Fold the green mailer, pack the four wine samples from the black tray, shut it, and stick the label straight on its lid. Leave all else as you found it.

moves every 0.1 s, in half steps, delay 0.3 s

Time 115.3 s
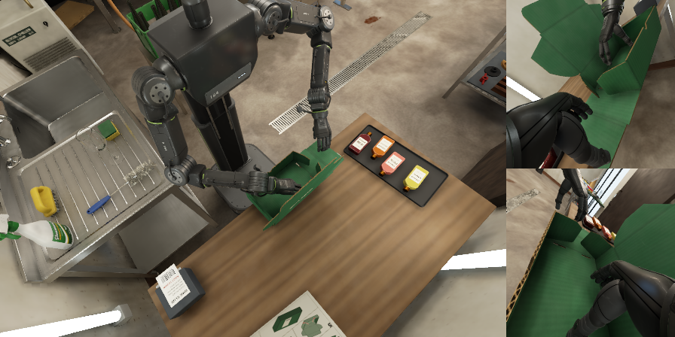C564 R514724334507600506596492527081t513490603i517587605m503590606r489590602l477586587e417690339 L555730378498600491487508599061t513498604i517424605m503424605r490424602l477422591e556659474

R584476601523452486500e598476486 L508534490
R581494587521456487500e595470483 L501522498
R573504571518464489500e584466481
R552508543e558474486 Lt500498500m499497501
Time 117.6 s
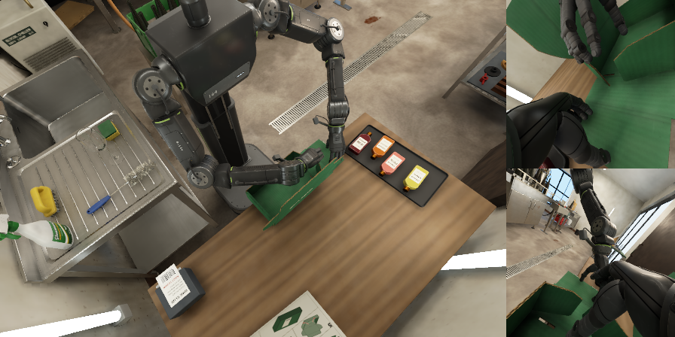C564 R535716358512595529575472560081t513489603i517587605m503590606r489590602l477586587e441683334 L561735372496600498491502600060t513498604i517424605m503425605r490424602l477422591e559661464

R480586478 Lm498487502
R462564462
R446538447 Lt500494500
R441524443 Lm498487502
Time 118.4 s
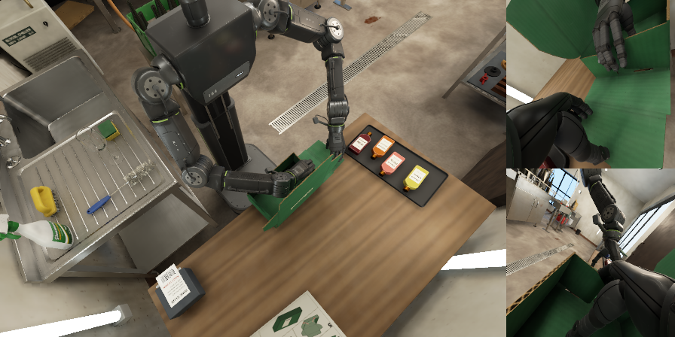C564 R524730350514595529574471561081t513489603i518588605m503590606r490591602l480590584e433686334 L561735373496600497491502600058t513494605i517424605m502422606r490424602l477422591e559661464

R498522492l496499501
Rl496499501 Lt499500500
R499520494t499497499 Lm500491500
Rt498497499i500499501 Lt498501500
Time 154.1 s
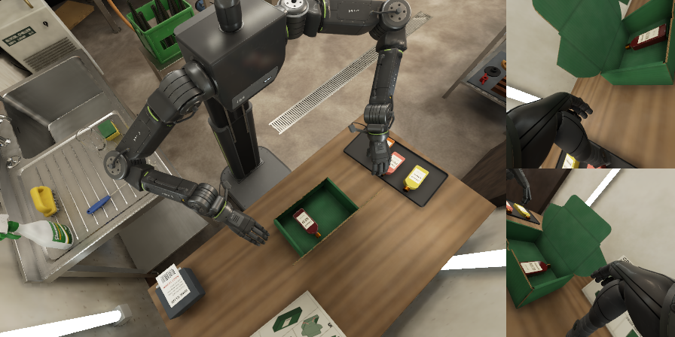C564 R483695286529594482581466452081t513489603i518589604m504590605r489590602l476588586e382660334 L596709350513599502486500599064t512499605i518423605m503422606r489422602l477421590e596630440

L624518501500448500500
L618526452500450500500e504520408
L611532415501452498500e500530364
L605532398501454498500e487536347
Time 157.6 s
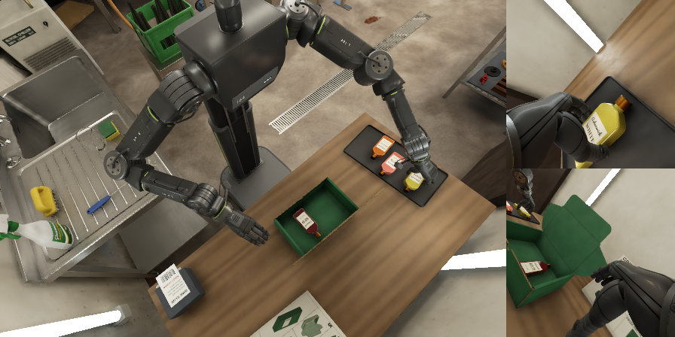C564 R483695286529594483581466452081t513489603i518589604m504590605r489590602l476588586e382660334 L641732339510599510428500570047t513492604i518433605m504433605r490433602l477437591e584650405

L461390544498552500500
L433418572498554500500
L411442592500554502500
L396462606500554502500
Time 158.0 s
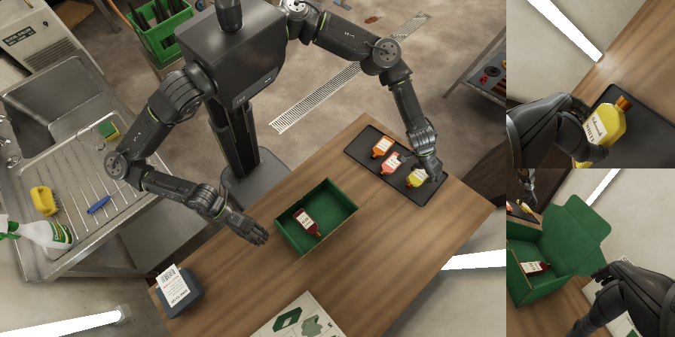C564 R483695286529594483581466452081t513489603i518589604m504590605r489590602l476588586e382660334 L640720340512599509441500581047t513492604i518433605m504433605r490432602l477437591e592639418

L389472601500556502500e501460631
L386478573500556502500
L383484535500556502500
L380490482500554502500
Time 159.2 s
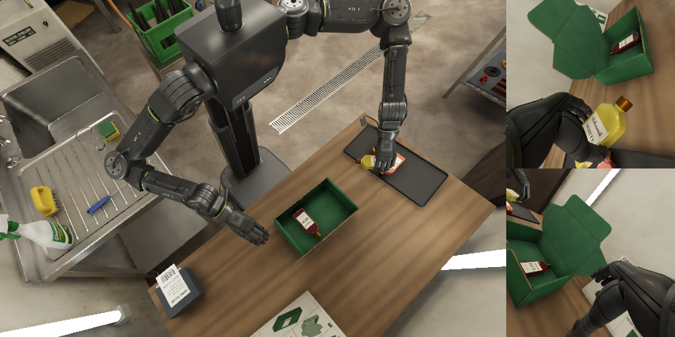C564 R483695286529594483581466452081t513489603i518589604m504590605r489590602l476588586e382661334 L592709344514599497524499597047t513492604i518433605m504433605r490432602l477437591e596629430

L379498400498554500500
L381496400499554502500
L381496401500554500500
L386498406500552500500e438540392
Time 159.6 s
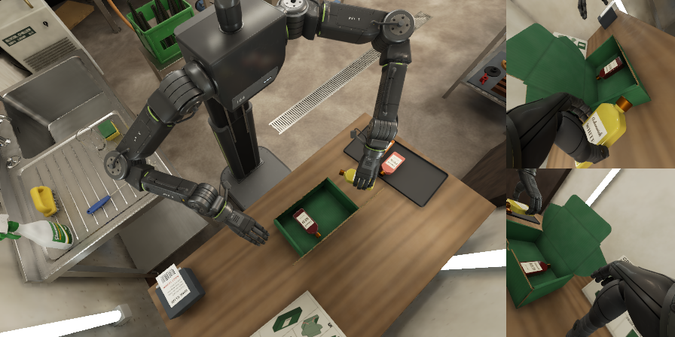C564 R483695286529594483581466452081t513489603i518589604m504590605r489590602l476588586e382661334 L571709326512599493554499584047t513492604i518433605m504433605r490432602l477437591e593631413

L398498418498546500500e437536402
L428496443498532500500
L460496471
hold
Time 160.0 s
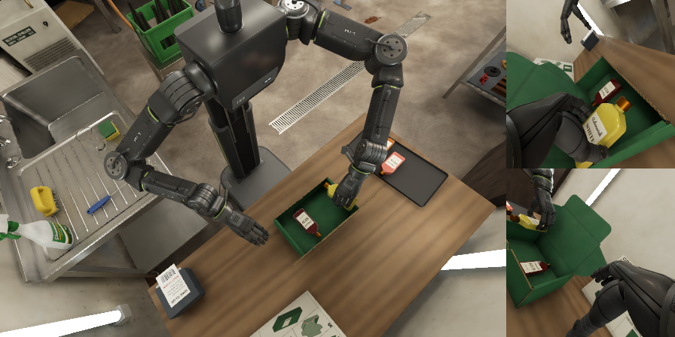C564 R483695286529594483581466452081t513489603i518589604m504590605r489590602l476588586e382661334 L553709311510599490575499566047t513492604i518433605m504433605r490432602l477437591e584638396

hold
hold
hold
hold
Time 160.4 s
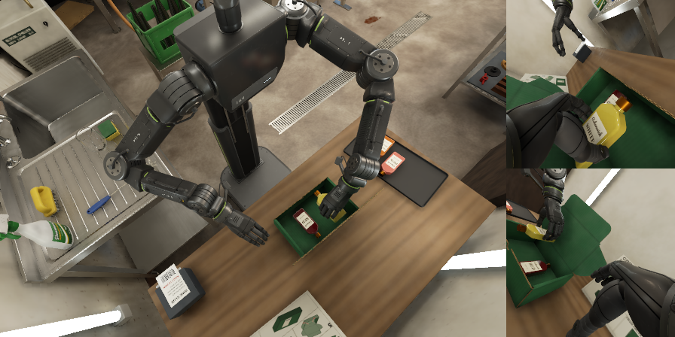C564 R483695286529594483581466452081t513489603i518589604m504590605r489590602l476588586e383661334 L548709307509599489580499560047t513492604i518433605m504433605r490432602l477437591e580639391

hold
L501498504
hold
hold
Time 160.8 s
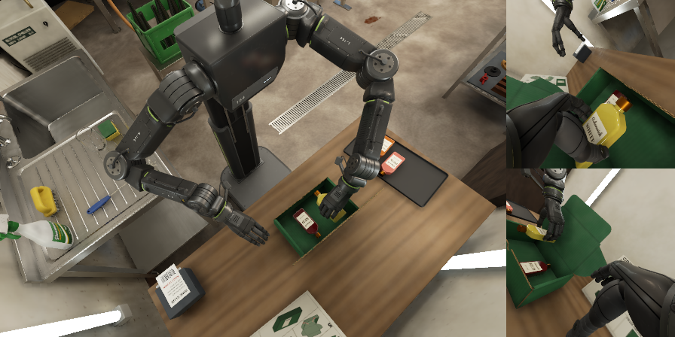C564 R483695286529594483581466452081t513489603i518589604m504590605r489590602l476588586e382660334 L548709307509599489580500560047t513492604i518433605m504433605r490432602l477437591e580639391

L501498504
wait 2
L501536504
L501574504
L501608504
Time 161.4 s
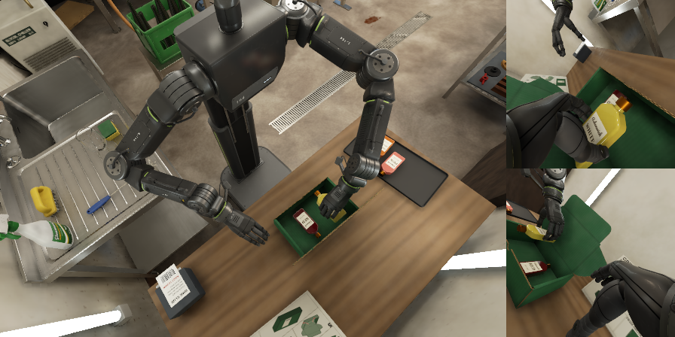C564 R483695286529594483581466452081t513489603i518589604m504590605r489590602l476588586e382661334 L548709307509599489580500560047t513492604i518433605m504433605r490432602l477437591e580639392

L501616504
L499600504e458566488
L499578504e464548488
L499548504
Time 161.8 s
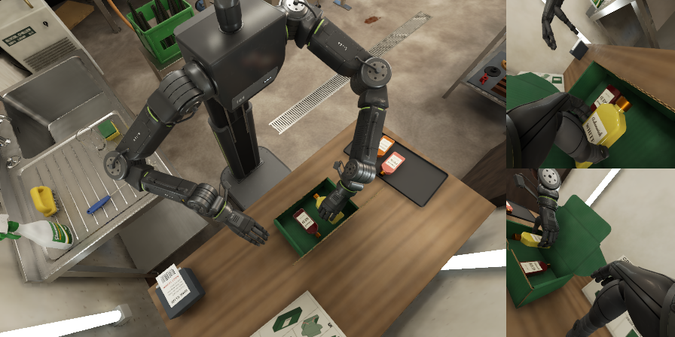C564 R483695286529594483581466452081t513489603i518589604m504590605r489590602l476588586e382661334 L548722307508599489580500560047t513492604i518433605m504433605r490432602l477437591e576649391

hold
hold
hold
hold
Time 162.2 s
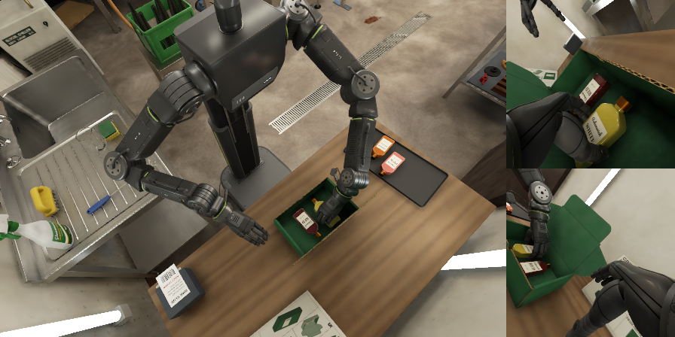C564 R483695286529594483581466452081t513489603i518589604m504590605r489590602l476588586e382661334 L548733307509599489580500560047t513492604i518433605m504433605r490433602l477437591e572655389

Lt500481498i499510499m500506499r500503499
Lt500494500i500503500m500502500r500501500
Lt500501500i500499500m500499500r500499500l500499500
Lt500501500i500499500m500499500r500498500l500498500
Lt500501500i500498500m500498500r500498500l500497500
Lt500502500i500498500m500498500r500497500l500497500
Lt500505500i500494500m500494500r500494500l500493500
Lt500506500i500492500m500492500r500492500l500487499
Lt500503500
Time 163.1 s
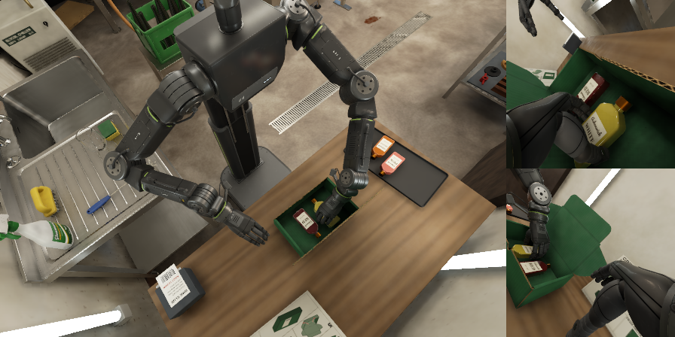C564 R483695286529594483581466452081t513489603i518589604m504590605r489590602l476588586e383661334 L548733307509599489580500560052t513495604i518430605m504430606r490430602l477434591e572655389

hold
Ll500498499
hold
hold
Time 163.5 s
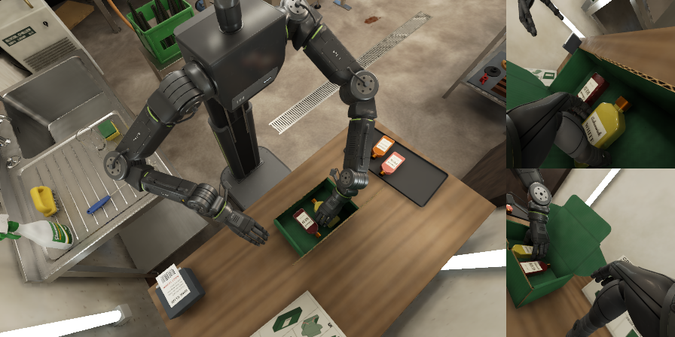C564 R483695286529594483581466452081t513489603i518589604m504590605r489590602l476588586e382661334 L548733307509599489580500560064t513499604i518423605m504422606r490422602l477421590e572655389

L499488502l500501501
L499472502500498500500
L500444502500490500500l500501500
L500418502500478500500l500499500
L503398505500464500500e549402508
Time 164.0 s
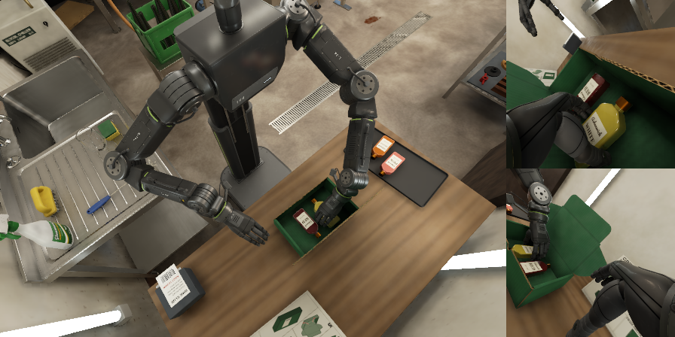C564 R483695286529594483581466452081t513489603i518589604m504590605r489590602l476588586e382661334 L548732307509599489580499560064t513499604i518423605m504422606r490422602l477421590e572654389

L509392510500454500500l499500500e550382510
L523408525499448502500l499500500e545382516
L537428542499446502500e543400531
L558456562499446502500l501500500
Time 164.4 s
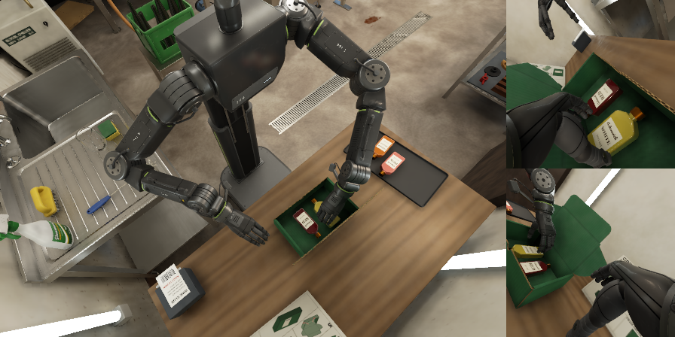C564 R483695286529594483581466452081t513489603i518589604m504590605r489590602l476588586e382661334 L549718307511599490570499571064t513499604i518423605m504422606r490422602l477421590e579641391

L574476576500446502500l501500500
L586490584500444502500
L589496587500444502500
L591498587500444500500
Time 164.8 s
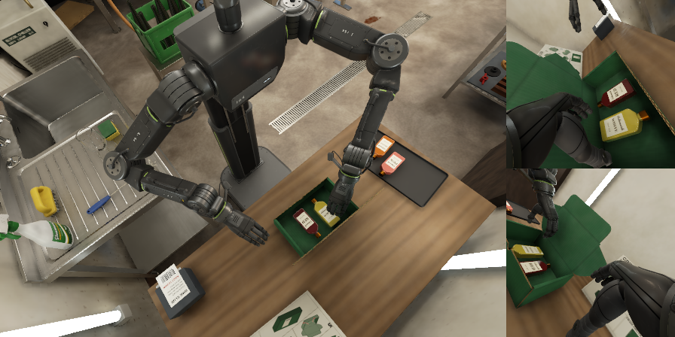C564 R483695286529594483581466452081t513489603i518589604m504590605r489590602l476588586e383660334 L558709316513599494544500590064t513499604i518422605m504422606r490422602l477421590e587628398

L593498586500446500500
L594498588500446500500
L594500588500446500500e517508595
L594500588500446500500
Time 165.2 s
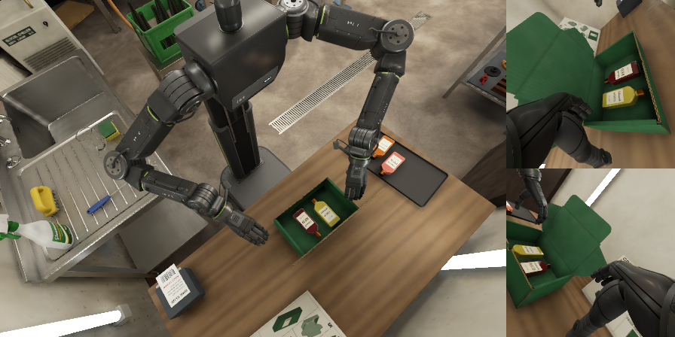C564 R483695286529594483581466452081t513489603i518589604m504590605r489590602l476588586e382660334 L571709327514599497519500598064t513499604i518422605m504422606r490422602l477421590e593631414

L593502586500444498500
L596504579500444498500
L600510572500446498500
L605518561500446500500
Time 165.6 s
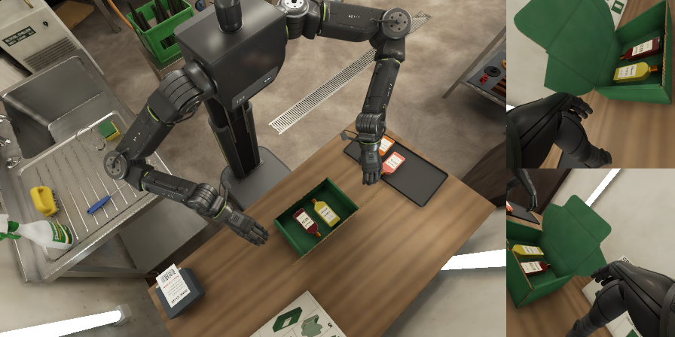C564 R483695286529594483581466452081t513489603i518589604m504590605r489590602l476588586e382660334 L588709342513599502486500599064t513499604i518422605m504422606r490422602l477421590e595633429

L611524551500446500500e498508525
L613530542500446500500e498510509
L614530538501446498500e499510494
L605530534501450498500
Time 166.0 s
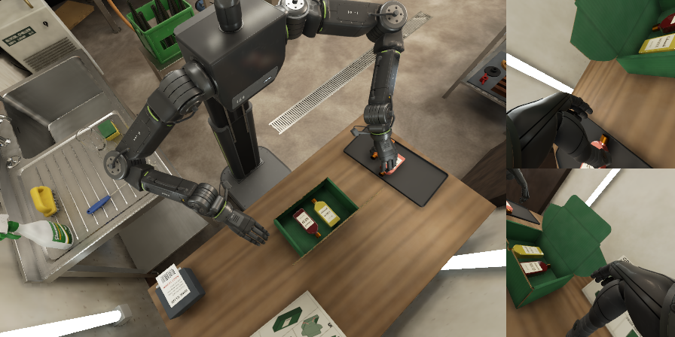C564 R483695286529594482581466452081t513489603i518589604m504590605r489590602l476588586e383660334 L602711351512599505461500592064t513499604i518422605m504422606r490422602l477421590e595635438

L590524529500458498500
L559516521500472498500
L531508511
L509502504500494500500
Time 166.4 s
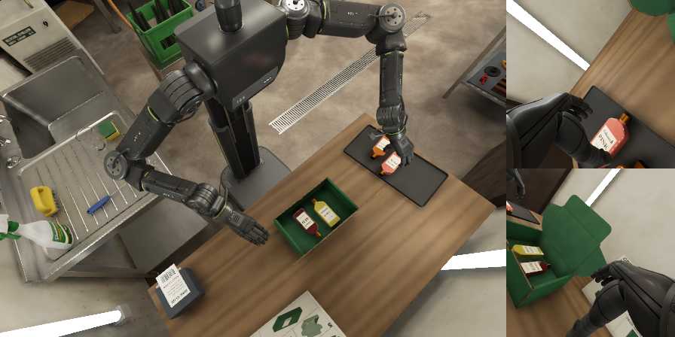C564 R483695286529594483581466452081t513489603i518589604m504590605r489590602l476588586e382661334 L620717356510599509436500577064t513499604i518422605m504422606r490422602l477421590e595636437

L502500501
hold
hold
L494532499500498500500t500497500i500503500m500502500r500502500l500503501
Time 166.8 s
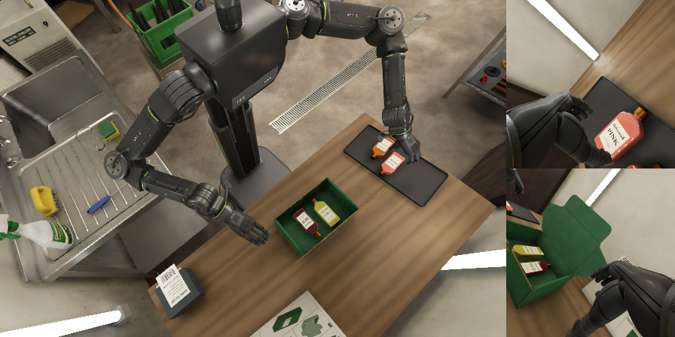C564 R483695286529594482581466452081t513489603i518589604m504590605r489590602l476588586e382661334 L623717357510599509433500574064t513499604i518422605m504422606r490422602l477421590e595637437

L492564500500496500500t500496500m500501499r500506500l500506502
L492582500t500488500i499507500m500503499r500506500
L494578499t500496500i500505500m500504500r500503500l500507501
L496556501t500496500i500505500m500505500r500505500
L496536501t500496500i500505500m500505500r500505500
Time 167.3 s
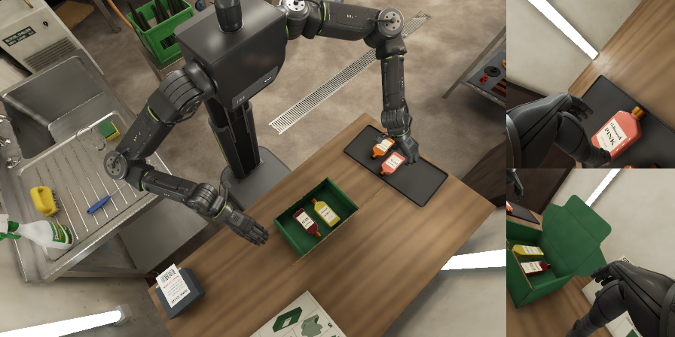C564 R483695286529594482581466452081t513489603i518589604m504590605r489590602l476588586e383661334 L622725357510599510432500573057t513494605i518426605m504424605r490427602l477426592e594641434

L499516502500500498500t500501500i500502500m500505500r500505500l499503500
Li500501500m500505500r499500500l499503500
Lt500494500i500503500m500500501r500501500
Lt501484499i500507500m500501500r500501500
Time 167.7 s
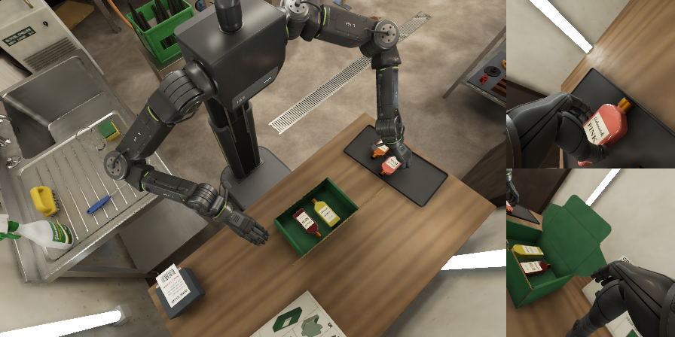C564 R483695286529594482581466452081t513489603i518589604m504590605r489590602l476588586e382661334 L622732357510599510432500573050t513492605i518430605m504429605r490431602l477431592e593645432

Lt501475496i500511499m500503499r501503500
Lt501476496i500512499m500505499
Lt501476496i500514498m500507499l500501500
Lr500504499
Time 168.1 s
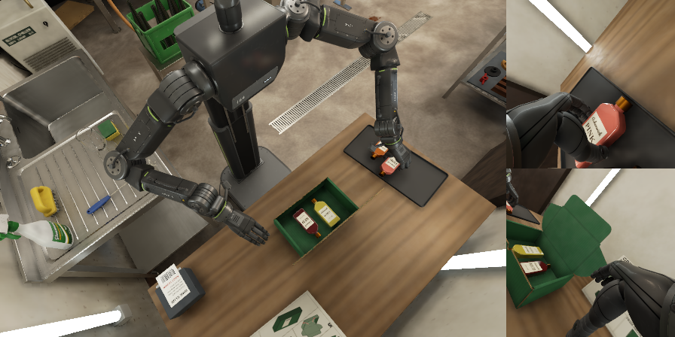C564 R483695286529594483581466452081t513489603i518589604m504590605r489590602l476588586e383661334 L622732357510599510431500573048t513491605i518431605m504430605r489431602l477434592e592646432

Li499514498
Lm500506499
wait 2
L499456502500516500500e510466516
L494416501500532500500e518438531
L481388497500546500500
L459390492500552500500
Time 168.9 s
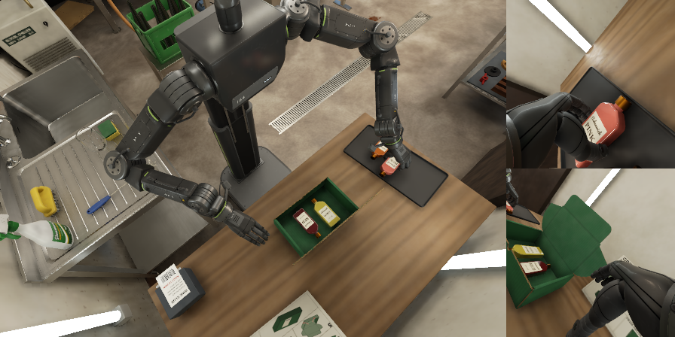C564 R483695286529594483581466452081t513489603i518589604m504590605r489590602l476588586e383661334 L622730357511599509434500575047t513490605i517431605m503431605r489431602l477435592e593645432

L427412481500554500500
L400438471500556500500
L380458464500556502500
L368470456500556502500e503482481
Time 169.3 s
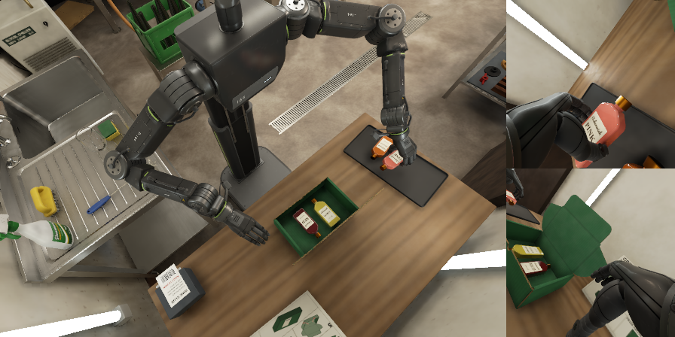C564 R483695286529594482581466452081t513489603i518589604m504590605r489590602l476588586e382660334 L616714355513599506456500590047t513490605i517431605m503431605r489431602l477435592e595634439

L367476446500556502500e503486462
L369482435500556500500e502488440
L377490425500556500500e499490420
L382494416500554502500
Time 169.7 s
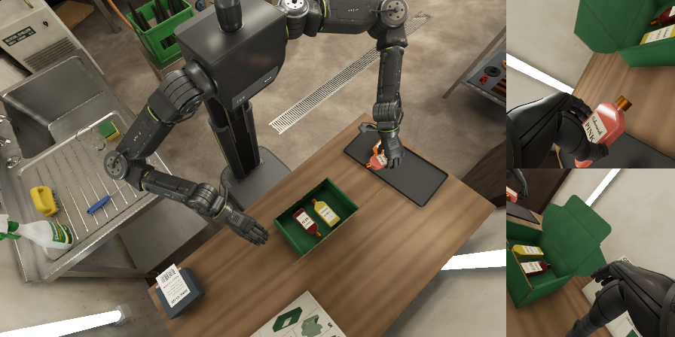C564 R483695286529594482581466452081t513489603i518589604m504590605r489590602l476588586e383660334 L599710349514599503481500598047t513490605i517431605m503431605r489431602l477435592e596631437

L387496410500554502500
L389498408500554502500
L388498406498554500500e472482379
L388498406498554500500
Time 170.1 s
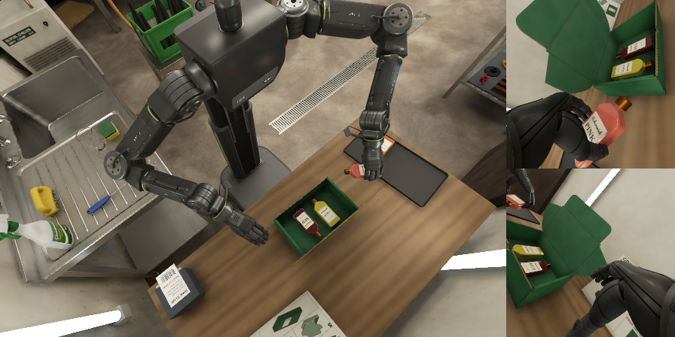C564 R483695286529594482581466452081t513489603i518589604m504590605r489590602l476588586e383661334 L578709335514599499514499599047t513490605i517431605m503431605r489431602l477435592e595630424

L390496405498554500500t500476495
L391496407498554500500
L391496407498554500500
L391496407498554500500
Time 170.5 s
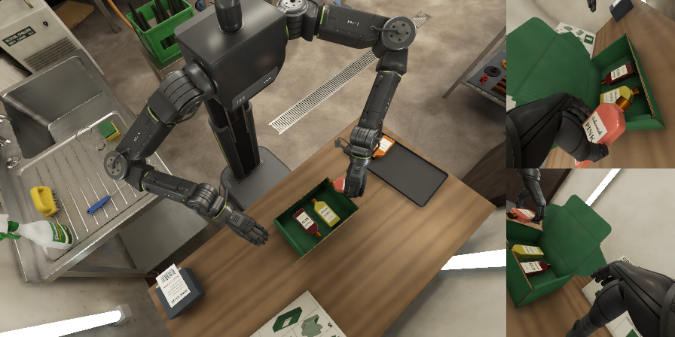C564 R483695286529594482581466452081t513489603i518589604m504590605r489590602l476588586e382661334 L563709322513599495539499592047t513490605i517431605m503431605r489431602l477435592e590627405

L391496407500554500500
L391496409498554500500
L405496424499548502500
L426498442499538502500
